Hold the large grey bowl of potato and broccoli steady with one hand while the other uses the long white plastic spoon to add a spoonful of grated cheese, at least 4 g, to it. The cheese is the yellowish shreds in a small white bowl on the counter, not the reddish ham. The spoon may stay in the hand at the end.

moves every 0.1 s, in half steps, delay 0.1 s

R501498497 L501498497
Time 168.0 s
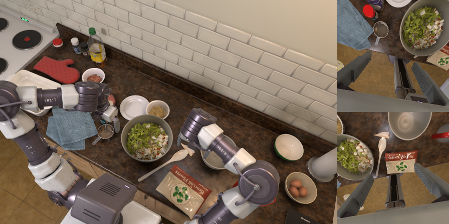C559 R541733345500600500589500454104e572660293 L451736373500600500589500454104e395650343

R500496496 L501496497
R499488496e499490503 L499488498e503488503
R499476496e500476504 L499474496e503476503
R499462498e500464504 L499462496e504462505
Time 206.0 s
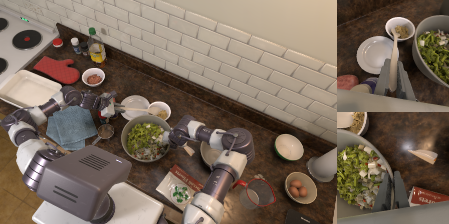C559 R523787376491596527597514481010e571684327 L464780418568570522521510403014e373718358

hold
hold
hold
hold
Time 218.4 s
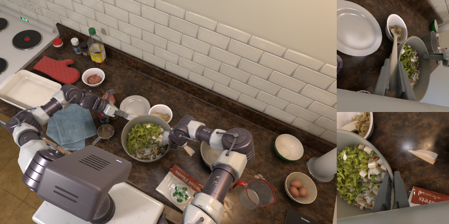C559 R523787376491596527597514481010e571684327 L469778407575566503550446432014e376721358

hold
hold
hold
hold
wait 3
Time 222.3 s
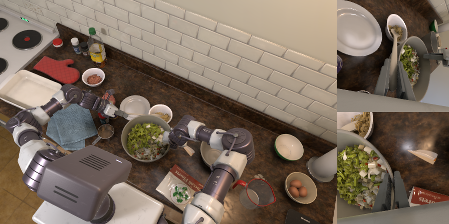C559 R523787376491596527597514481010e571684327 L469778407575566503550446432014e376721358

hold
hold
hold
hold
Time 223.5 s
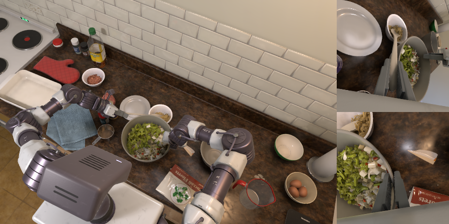C559 R523787376491596527597514481010e571684327 L469778407575566503550446432014e376721358

hold
hold
hold
hold
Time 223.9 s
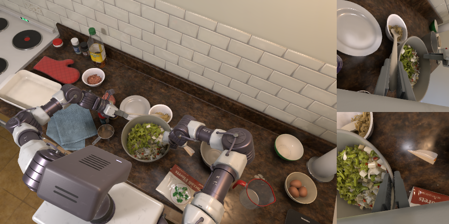C559 R523787376491596527597514481010e571684327 L469778407575566503550446432014e376721358

hold
hold
hold
hold
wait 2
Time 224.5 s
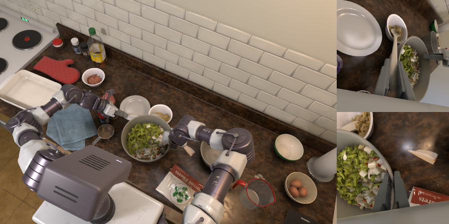C559 R523787376491596527597514481010e571684327 L469778407575566503550446432014e376721358

hold
hold
hold
hold
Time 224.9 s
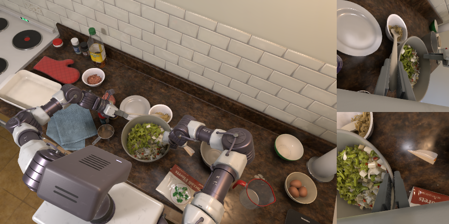C559 R523787376491596527597514481010e571684327 L469778407575566503550446432014e376721358

hold
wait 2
L498498512527522509500
L498498527555546515500
L496496534569556518500
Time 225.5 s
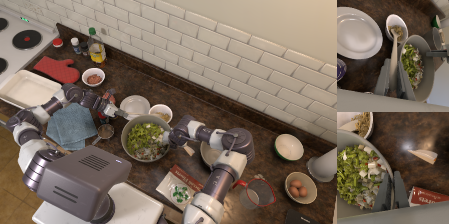C559 R523787376491596527597514481010e571684327 L469778409573568503544457421014e376720359

L499496535573558516500
L501492534575560516500
L502490533574560514500
L506488532573558512500
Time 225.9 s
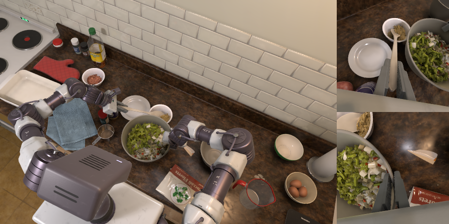C559 R523787376491596527597514481010e571684327 L469777418567573512501515401014e379715365

L510488531573558510500
L511486528573560510500
L510488526566554509500
L502498510518518502500
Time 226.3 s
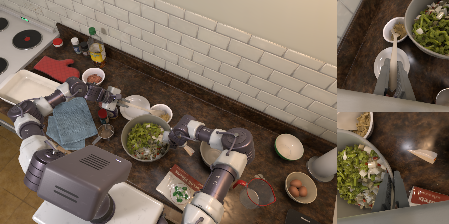C559 R523787376491596527597514481010e571684327 L470775424569570519466554423014e379713366

L494508490464476497500
L490514480434456496500
L493514477429454494500
L492512475428454492500
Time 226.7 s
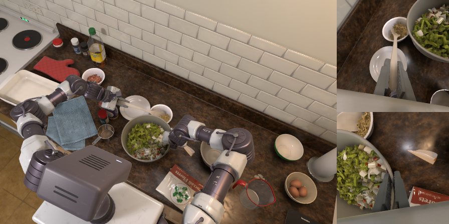C559 R523787376491596527597514481010e571684327 L469777423568572512479534408014e381714367

L493510472427456494500
L496508474427456494500
L497504475436462495500
L500498483482488498500
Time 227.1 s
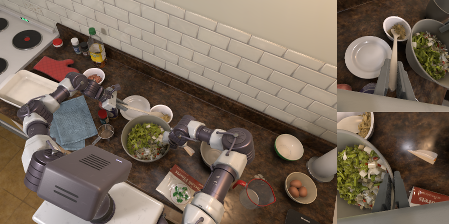C559 R523787376491596527597514481010e571684327 L468779418571571496515479403014e386717369

L503494492533518502500
L507490495562536506500
L507488497567538506500
L507488497565538507500
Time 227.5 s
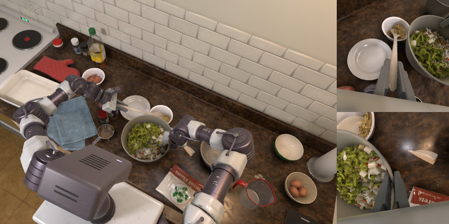C559 R523787376491596527597514481010e571684327 L468778418569572507497513401014e381716366

L507486497563538507500
L509484496564538509500
L509486496557534508500
L504492499510510505500
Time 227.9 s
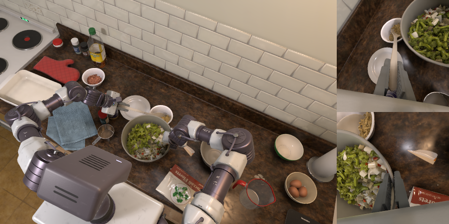C559 R523787376491596527597514481010e571684327 L470776418568571520474549417014e376715363

L498500501461482500500
L496502501434468500500
L497500499427464501500
L499498496428464503500
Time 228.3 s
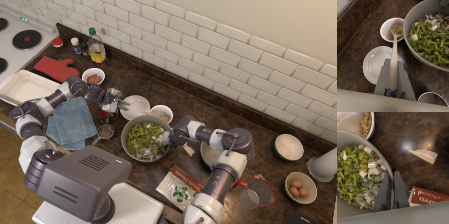C559 R523787376491596527597514481010e571684327 L470776418566574509485525404014e380715366

L500496496431466504500e566482547
L502494495433466505500e562466549
L500490496442470506500e552456544
L500492494486494501500e510466520
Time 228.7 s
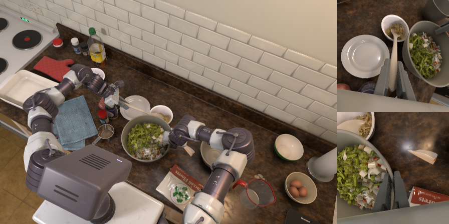C559 R523787376491596527597514481010e571684327 L470776419565575489510477403014e391711375

L500496494533522498500e470486488
L498498490561538496500
L498498490567540495500
L501496491567540495500
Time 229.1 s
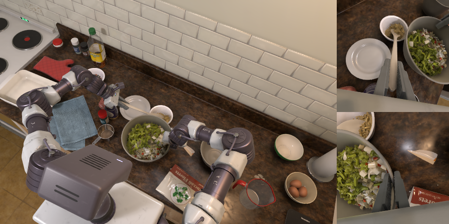C559 R523787376491596527597514481010e571684327 L469775418564576497496499400014e387707374

L503496492559536496500
L502500493516510496500
L499508492470480495500
L501510491442466495500
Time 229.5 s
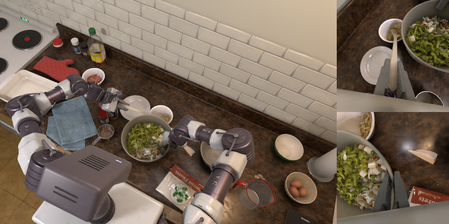C559 R523787376491596527597514481010e571684327 L469776417567574505487519403014e380708369

L502508493438464494500
L503506492437464493500
L503504490441466493500
L501502491462478496500
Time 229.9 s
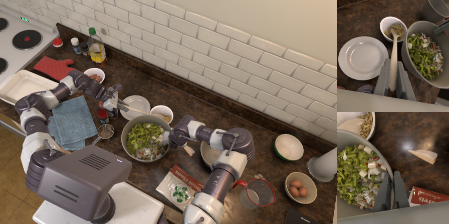C559 R523787376491596527597514481010e571684327 L469778416570571492510480403014e385710372

hold
hold
hold
hold
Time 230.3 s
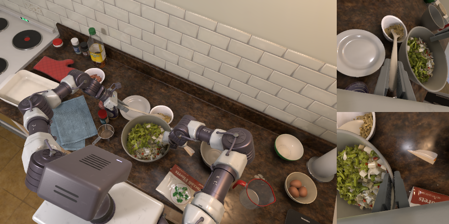C559 R523787376491596527597514481010e571684327 L470778416572569489516469406014e387711373

hold
hold
hold
hold
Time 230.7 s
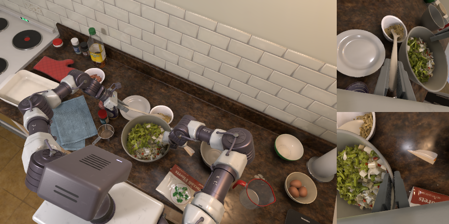C559 R523787376491596527597514481010e571684327 L470778416572569489516469406014e387711373

hold
hold
hold
hold
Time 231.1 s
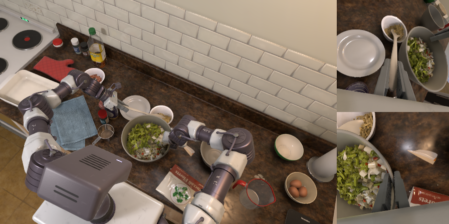C559 R523787376491596527597514481010e571684327 L470778416572569489515469406014e387711373

hold
hold
hold
hold
